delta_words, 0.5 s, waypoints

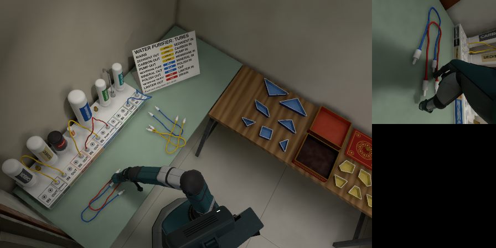R -174 1558 451, 8 90 43, -96 19 -21, 50, tips 15 2 124, 15 91 126, 6 44 74. Base. Camera 1580, 10 89 45, 99 -11 0

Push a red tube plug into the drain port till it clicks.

R left 45 up 4 away 25 tipaway 0 open 1t500500500i500501500m500500500 B500500500
